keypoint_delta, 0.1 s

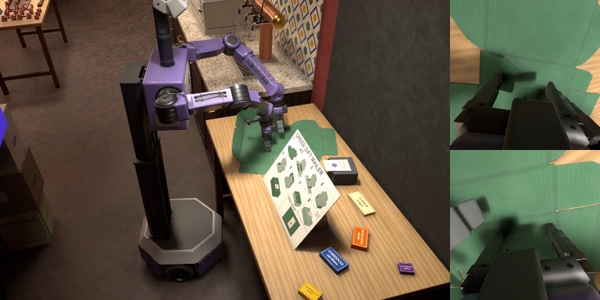R 194 1262 1629, 14 99 -1, -11 0 -99, 94. L 269 1226 1723, 18 95 -24, -13 -22 -97, 94. Base. Camera 1279, -2 62 78, 100 3 0

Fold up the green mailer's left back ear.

R499494500500500505501500495 L504483525500519521502493534 B500500500
